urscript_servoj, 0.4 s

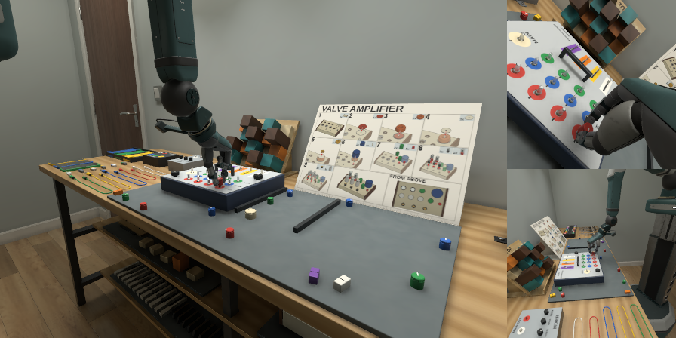R joints 21 60 117 -37 0, 523 -160 81, 4 -1 -100, 93 -36 4, 4, tips 16 34 124, 16 61 125, 6 45 63. Torso joints 818. Base. Camera -104 -406 266, 94 23 -23, 24 -97 -1
servoj([0.3642, 1.0541, 2.0408, -0.6412, 0.0049])
rq_move(245)
set_thumb([0.016, 0.034, 0.124])
set_index([0.016, 0.061, 0.125])
set_middle([0.006, 0.045, 0.063])
set_torso([0.818])
set_base([0.000, 0.000, 0.0000])

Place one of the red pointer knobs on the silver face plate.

rq_move(231)
set_thumb([0.016, 0.031, 0.124])
set_index([0.016, 0.064, 0.125])
set_base([0.000, 0.000, 0.0003])
